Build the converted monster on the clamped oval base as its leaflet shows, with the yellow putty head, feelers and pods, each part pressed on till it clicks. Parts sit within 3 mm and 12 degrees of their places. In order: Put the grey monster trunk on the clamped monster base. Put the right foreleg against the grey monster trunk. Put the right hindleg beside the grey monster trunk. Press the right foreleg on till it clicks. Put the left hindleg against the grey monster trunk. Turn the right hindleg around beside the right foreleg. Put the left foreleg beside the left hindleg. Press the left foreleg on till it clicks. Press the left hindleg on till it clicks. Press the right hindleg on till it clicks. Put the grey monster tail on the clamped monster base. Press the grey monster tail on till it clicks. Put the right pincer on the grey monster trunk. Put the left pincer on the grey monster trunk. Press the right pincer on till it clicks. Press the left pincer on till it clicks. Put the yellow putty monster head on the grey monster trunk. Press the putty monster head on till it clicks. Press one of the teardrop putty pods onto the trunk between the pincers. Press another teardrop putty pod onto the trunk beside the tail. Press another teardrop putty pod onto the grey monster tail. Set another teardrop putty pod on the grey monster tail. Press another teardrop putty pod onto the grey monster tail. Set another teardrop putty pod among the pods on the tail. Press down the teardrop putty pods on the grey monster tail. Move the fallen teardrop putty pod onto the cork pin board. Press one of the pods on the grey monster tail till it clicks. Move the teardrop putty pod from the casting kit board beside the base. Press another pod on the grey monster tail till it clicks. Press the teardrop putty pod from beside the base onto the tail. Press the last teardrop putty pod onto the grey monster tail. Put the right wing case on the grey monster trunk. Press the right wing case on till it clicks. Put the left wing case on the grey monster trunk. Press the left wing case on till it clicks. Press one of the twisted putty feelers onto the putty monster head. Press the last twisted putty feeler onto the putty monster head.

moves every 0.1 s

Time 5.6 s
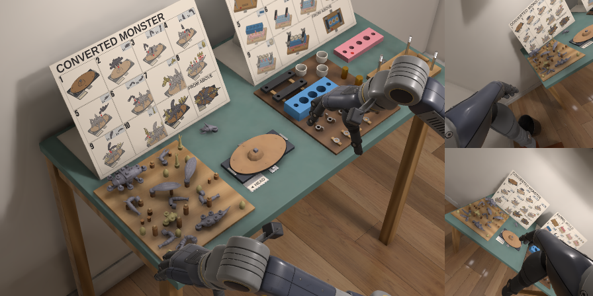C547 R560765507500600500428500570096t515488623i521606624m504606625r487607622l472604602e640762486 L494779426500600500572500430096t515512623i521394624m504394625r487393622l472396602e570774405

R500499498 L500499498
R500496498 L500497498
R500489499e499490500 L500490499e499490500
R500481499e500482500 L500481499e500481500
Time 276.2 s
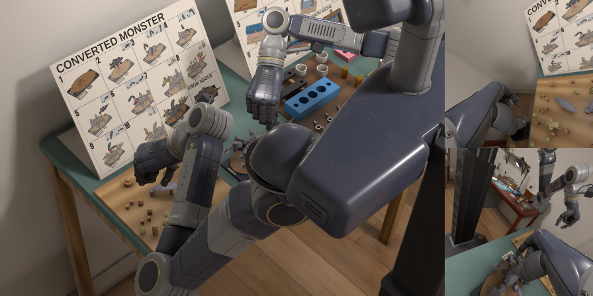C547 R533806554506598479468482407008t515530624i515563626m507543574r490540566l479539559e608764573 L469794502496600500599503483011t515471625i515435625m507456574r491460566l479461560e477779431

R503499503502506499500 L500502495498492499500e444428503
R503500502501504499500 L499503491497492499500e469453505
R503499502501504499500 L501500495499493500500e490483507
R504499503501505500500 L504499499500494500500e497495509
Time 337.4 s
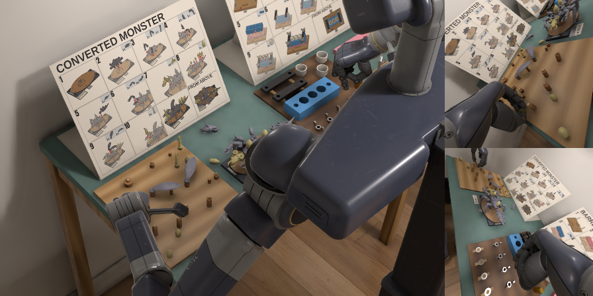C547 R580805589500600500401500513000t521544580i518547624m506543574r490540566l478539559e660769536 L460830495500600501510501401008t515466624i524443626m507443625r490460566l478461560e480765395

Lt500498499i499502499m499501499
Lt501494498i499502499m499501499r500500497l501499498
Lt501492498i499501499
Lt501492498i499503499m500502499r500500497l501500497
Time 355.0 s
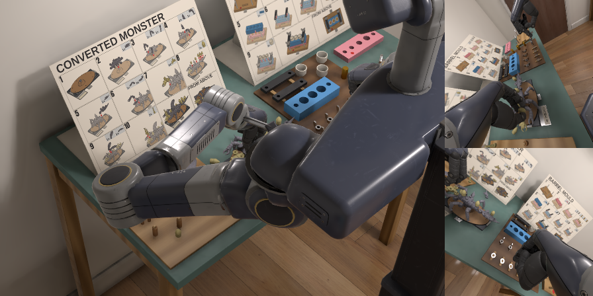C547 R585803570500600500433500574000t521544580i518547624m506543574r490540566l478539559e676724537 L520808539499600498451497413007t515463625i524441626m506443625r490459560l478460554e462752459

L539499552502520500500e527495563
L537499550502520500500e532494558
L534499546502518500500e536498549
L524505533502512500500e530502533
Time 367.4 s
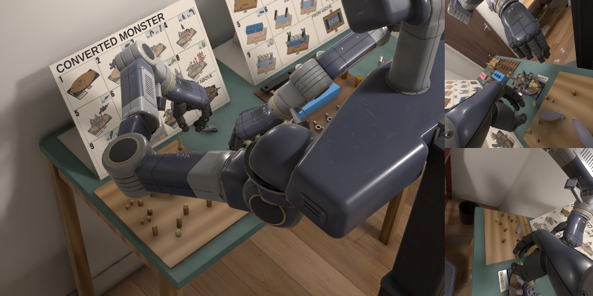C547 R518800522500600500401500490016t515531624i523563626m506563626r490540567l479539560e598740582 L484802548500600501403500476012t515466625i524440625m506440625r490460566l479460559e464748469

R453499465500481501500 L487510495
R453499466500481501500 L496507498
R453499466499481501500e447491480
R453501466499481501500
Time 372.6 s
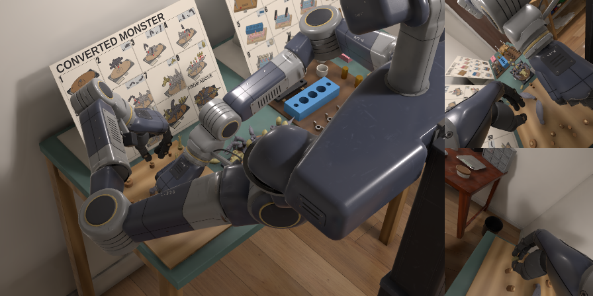C547 R482813497499600500417499444006t515535624i524557626m506557625r490541560l478540554e558744563 L466801525500600500415500447012t515466625i524440625m506440625r490460566l478461559e458752440

R526469533500514500500e530481528
R535485545500519500500e543492530
R540497551500522499500e551500528
R541501552500523499500e555504523
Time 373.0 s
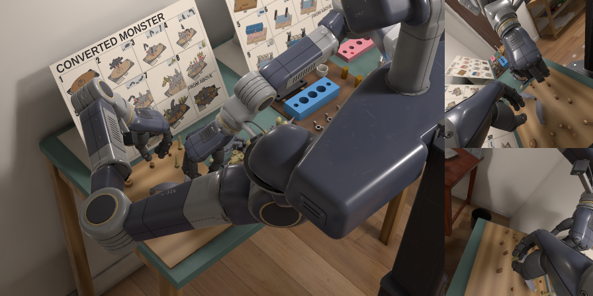C547 R496807517499600500404499471006t515535624i524557626m506557625r490541560l478540554e576740576 L466801525500600499415500448012t515466625i524440625m506440625r490460566l478461559e458752440

R541501551501523500500e558505518 L501499499
R541501551501523500500e558505512
R540500551501523499500e557504507
R541501552501522499500e558503502
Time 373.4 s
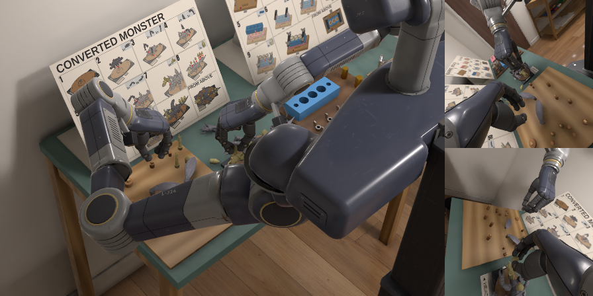C547 R513807540499600501400499505006t515535624i524557626m506557625r490541560l478540554e602742582 L466801525500600500415500448012t515466625i524440625m506440625r490460566l478461559e458752440

R541501552500522499500e557501497
R540501552500523500500e554499493
R538500549501522500500e547498490
R534500544501519500500e540498489
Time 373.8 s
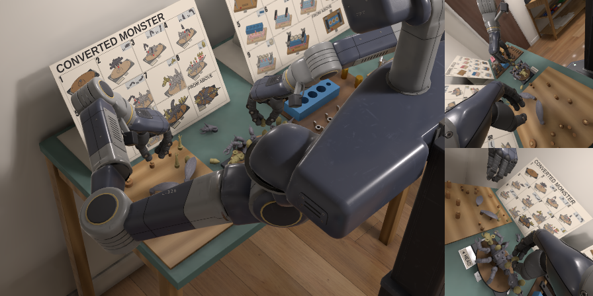C547 R530807562499600501407499537006t515535624i524557626m506557625r490541560l478540554e626742579 L466801525500600499415500448012t515466625i524440625m506440625r490460566l478461559e458752440

R525505532501514499500e527501491
R513514516500508499500e512510493
R504519505e502512496
R501517501501501500500e499510498
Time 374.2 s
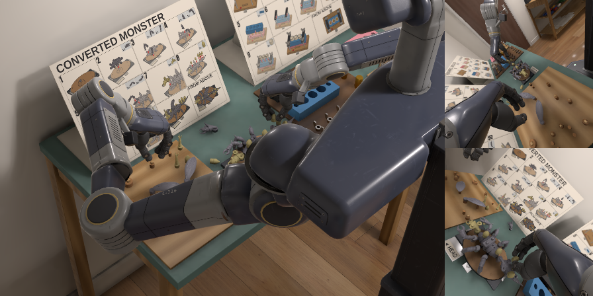C547 R535813569500600501412499547006t515535624i524557626m506557625r490541560l478540554e634745575 L466801525500600499415500448012t515466625i524440625m506440625r490460566l478461559e458752440

R501511500e498508498
hold
hold
hold
hold
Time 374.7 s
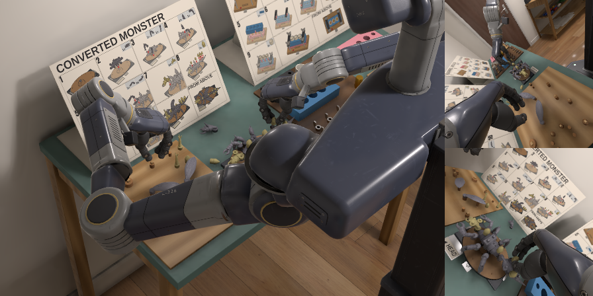C547 R535815569500600502412499547006t515535624i524557626m506557625r490541560l478540554e634747575 L466801525500600499415500448012t515466625i524440625m506440625r490460566l478461559e458752440

hold
hold
R499499499 L500500499
hold
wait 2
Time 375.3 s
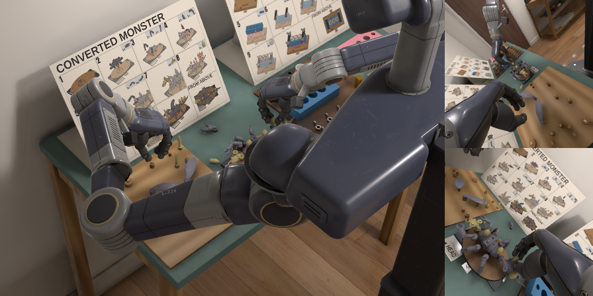C547 R535815569500600502412499547006t515535624i524557626m506557625r490541560l478540554e634747575 L466801525500600499415500448012t515466625i524440625m506440625r490460566l478461559e458752440

R501500500499500500500
R501500500497500499500
R501500500497500499500
R501500499498500499500 L500499499
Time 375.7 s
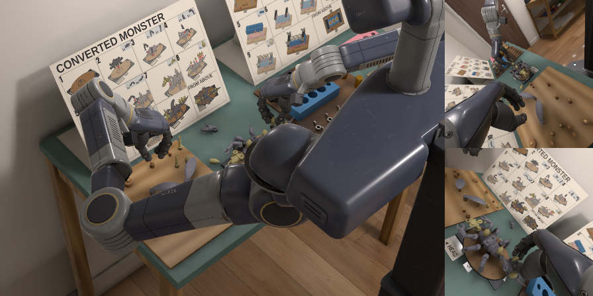C547 R535815569501600499412501547006t515535624i524557626m506557625r490541560l478540554e633746575 L466801525500600499415500448012t515466625i524440625m506440625r490460566l478461559e458752440

R501500499
R501500499499500500500
R501502499
R501503500
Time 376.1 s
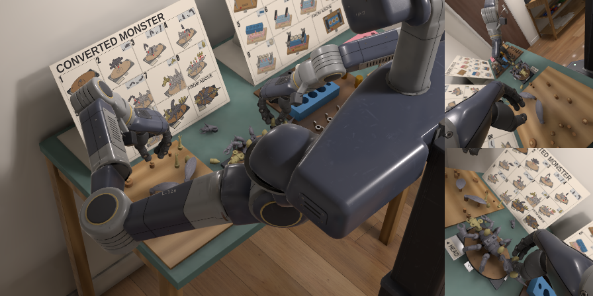C547 R535816569501600497412502547006t515535624i524557626m506557625r490541560l478540554e633746576 L466801525500600499415500448012t515466625i524440625m506440625r490460566l478461559e458752440

R500503499
R500503499
R501504499
R501503499
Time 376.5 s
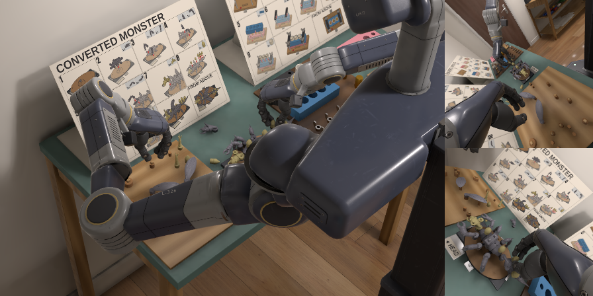C547 R535818569501600497412502547006t515535624i524557626m506557625r490541560l478540554e633747575 L465801525500600499415500448012t515466625i524440625m506440625r490460566l478461559e458752440

hold
R501501499
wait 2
R501502499t502508498i499496499m500497499
R501503499t502514496i499492498m500494498r500501499
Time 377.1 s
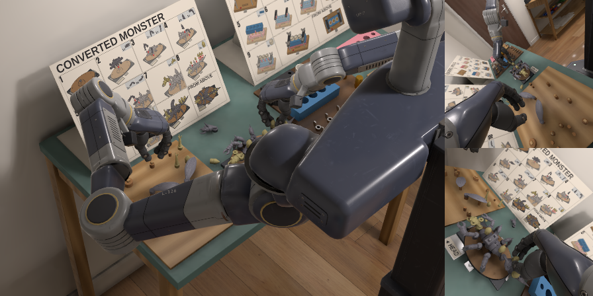C547 R535818569501600498412502547006t515535624i524557625m506557625r490541560l478540554e633747575 L466801525500600499415500448012t515466625i524440625m506440625r490460566l478461559e458752440

R501504499t503521492i498489496m499491496r500501498l500501499
R501505499l500501498
R500507500r500501498
R500508500l500501498
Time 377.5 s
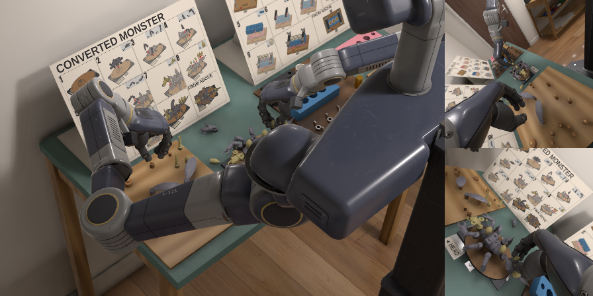C547 R535819569501600497412502547003t514537624i524555625m505556624r490542558l478541552e633748575 L466801525500600500415500448012t515466625i524440625m506440625r490460566l478461559e458752440

R501509500r499501498
R501508500
hold
hold
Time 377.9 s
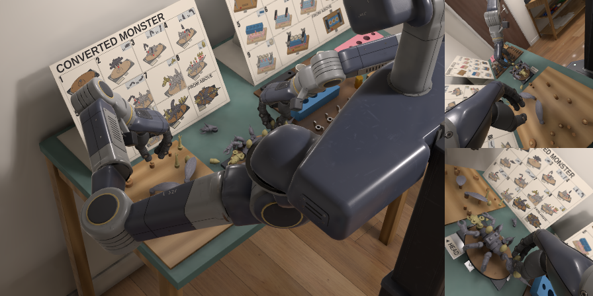C547 R535820569500600498412501547002t515537623i524554625m505555624r489543556l478542551e633749575 L466801525500600500415500448012t515466625i524440625m506440625r490460566l478461559e458752441

R500503500
R501499500
R500496500
R500494500
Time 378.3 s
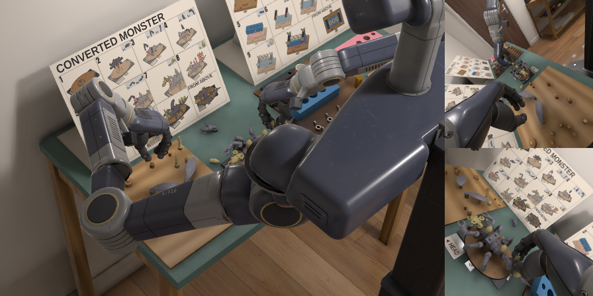C547 R535819569501600497412503547002t515537623i524555625m505555624r489543556l478542551e633748575 L465801525500600499415500448012t515466625i524440625m506440625r490460566l478461559e458752441

R500494499
hold
hold
Rt501510497i499495498m500496499 L507500498501495500500
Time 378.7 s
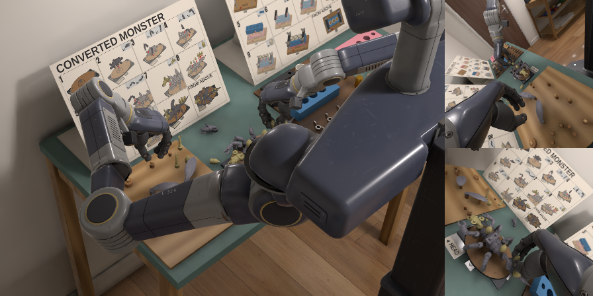C547 R535819569501600497412503547003t515537624i524555625m505555625r489543556l478542551e633748575 L466801525500600500415500447012t515466625i524440625m506440625r490460566l478461559e458752440

Rt500499500i500499500m500499500 L513501498500491500500
Rt500499500i500502500m500501500 L520502497500486500500
Rt500498500i500503500m500503499 L526503497500481500500
R501498499t500498499i500504499m500504499 L532504497500476500500e505508477
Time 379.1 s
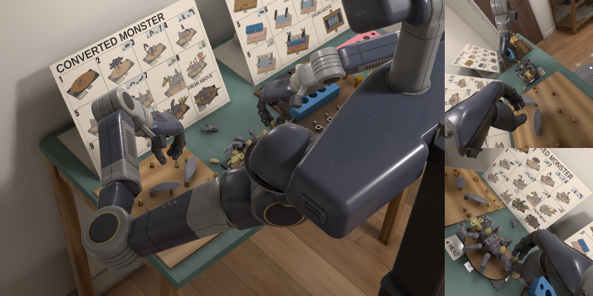C547 R535818569501600498412502547008t514534624i524558625m505558625r489543556l478542551e633748575 L475802525500600499431499428012t515466625i524440625m506440625r490460566l478461559e460755433

Ri500503500 L537504497500472500500
R501497500i500504500r500499502l500500501 L540504497500471500500
R501493500t501499501m501502501r500498504l501498503 L541503497500470500500
R501487499t501499501i499502500r500499503l501498506e499489504 L541504497500470500500
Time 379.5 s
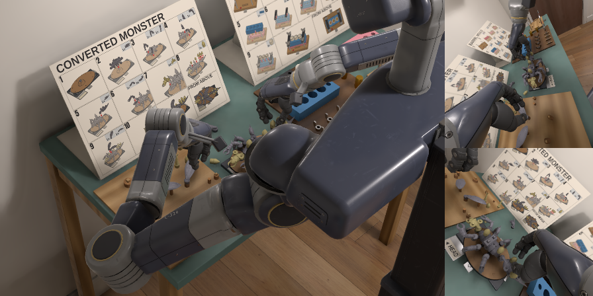C547 R535815569501600497412502547014t515532624i524562625m506561625r490541559l478541553e633746575 L492804524500600499468499405012t515466625i524440625m506440625r490460566l478461559e462758426

R500482498500501500500r500499506l501499503e497487505 L541504497501470500500
R493481496500506500500t500499500m500501500l500500502e489496505 L541504498501470500500e518534515
R485485494500513500500m500501500r500499505l500500502e477509505 L539503498500470500500
R475492490500521500500e459521506 L538503498500470500500
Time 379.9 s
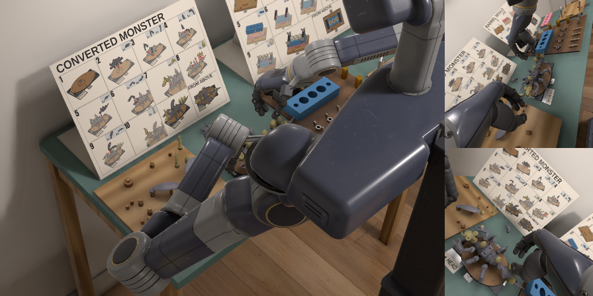C547 R531808568501600497419502559016t515531624i524562625m506562625r490540564l478540557e629745577 L510806523500600499512499401012t515466625i524440625m506440625r490460566l478461559e469771431

R467497487500527500500 L538504498500469500500
R463499486501529499500r500500501l501500502 L537505498500470501500
R463500486501530499500 L536504498500472501500
R463500485501531500500e428514487 L531504497500476501500
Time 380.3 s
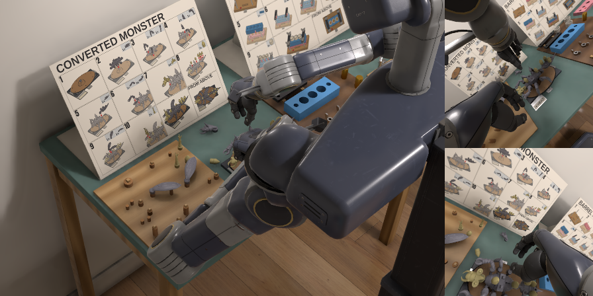C547 R515808562500600497452503588016t515531624i524562625m506562625r490540566l479540559e601756577 L526808523501600500552500415012t515466625i524440625m506440625r490460566l478461559e484785448

R463500485500531500500l500499501e430509481 L525503497500481501500
R463499485500531500500e433505476 L518502497500487500500
R463500485501531500500e436502470 L512502498499491500500
R462499485501531500500e440497466 L505501499
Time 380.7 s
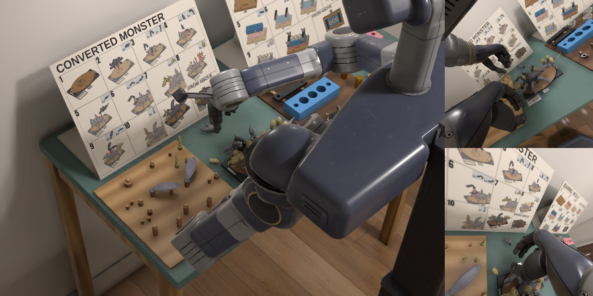C547 R498808556499600498498502600016t515531624i524562625m506562625r490540566l478539560e572759567 L533809522500600500567500426012t515466625i524440625m506440625r490460566l478461559e495790458

R463500485500530500500 L502500499500499500500
R466504486500528500500
R469509487500526500500
R480520492500517500500
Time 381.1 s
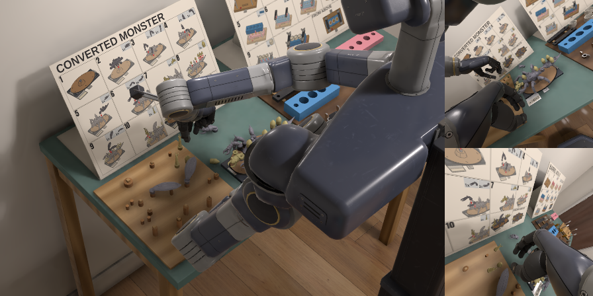C547 R483811550499600497538503593016t515531624i524562625m506562625r490540566l478539560e550756549 L533809522500600500567500426012t515466625i524440625m506440625r490460566l478461559e495790458

R493532496500507500500
R500532500
R501523501
R501512501 L501500500
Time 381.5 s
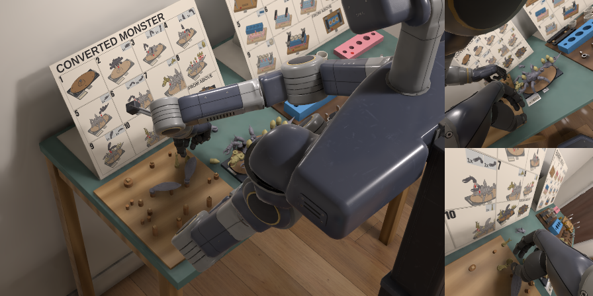C547 R483823550499600497541503591016t515531624i524562625m506562625r490540566l478539560e547759541 L533809522500600500567500426012t515466625i524440625m506440625r490460566l478461559e495790458

hold
hold
hold
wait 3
R502499500
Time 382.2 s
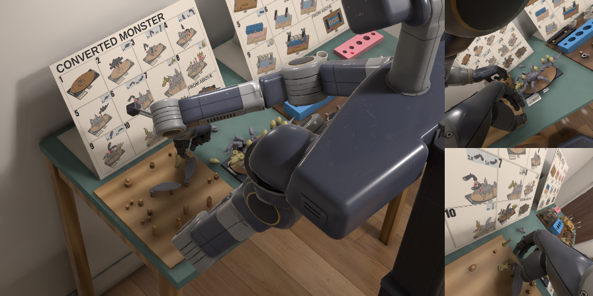C547 R483824550499600498540503591016t515531624i524562625m506562625r490540566l478539560e548759541 L533809522500600500567500426012t515466625i524440625m506440625r490460566l478461559e495790458

hold
hold
hold
R501505499
R501510499501501500500
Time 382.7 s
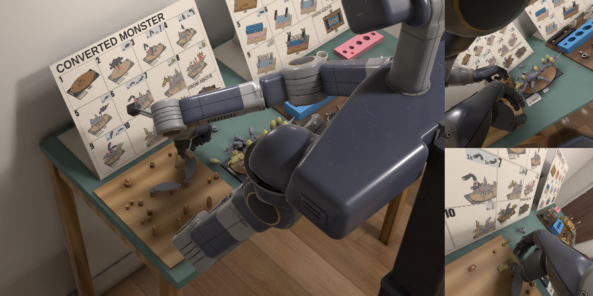C547 R483825550499600498540503591016t515531624i524562625m506562625r490540566l478539560e548760541 L533809522500600500567500426012t515466625i524440625m506440625r490460566l478461559e495790458

R501512499e498500494
R501511499e499499496
R501509499
R502506499
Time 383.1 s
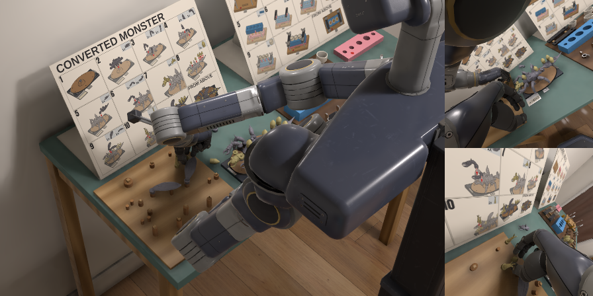C547 R483830550499600498541502591016t515531624i524562625m506562625r490540566l478539560e547760539 L533809522500600500567500426012t515466625i524440625m506440625r490460566l478461559e495790458

R501503499
hold
hold
hold
Rt500504500i500495500m500495500
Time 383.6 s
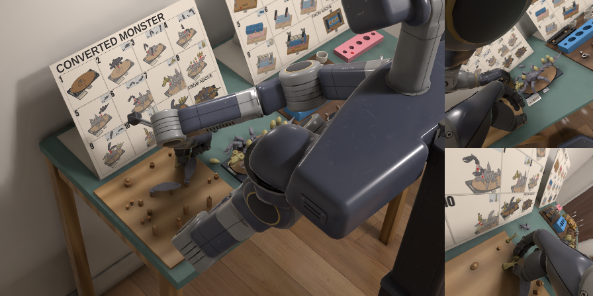C547 R483831550499600498541502591016t515531624i524562625m506562625r490540566l478539560e547761538 L533809522500600500567500426012t515466625i524440625m506440625r490460566l478461559e495790458

hold
Ri500495500m500495500
Rt500504500i500495500m500495500
Rt500499500i500498500m500499500
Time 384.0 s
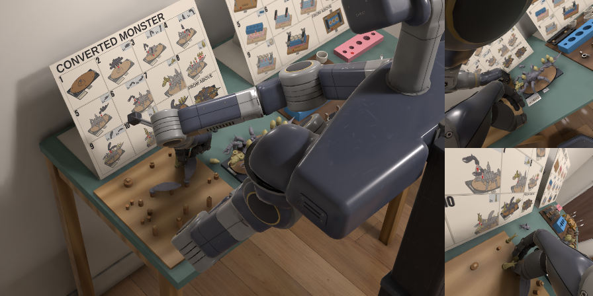C547 R483830550499600498541502591008t515534625i524557626m506557626r490540566l478539560e547761538 L533809522500600500567500426012t515466625i524440625m506440625r490460566l478461559e495790458

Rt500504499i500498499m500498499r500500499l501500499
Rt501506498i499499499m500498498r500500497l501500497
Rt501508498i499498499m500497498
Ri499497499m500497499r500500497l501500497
